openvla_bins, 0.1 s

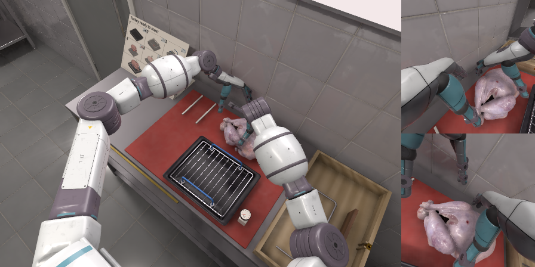R 225 -3 1072, -12 65 75, 65 -53 55, 119, tips 21 -33 141, 30 149 141, 6 149 142. L 155 -125 1087, 13 84 53, -94 27 -20, 119, tips 21 14 152, 30 -127 154, 5 -130 155. Base. Camera 986, 1 -56 -83

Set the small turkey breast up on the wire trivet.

128 131 133 128 128 128 255 128 130 129 128 127 129 128 128 129 128 128 128 128 128 128 255 128 128 128 128 128 128 128 128 128 128 128 128
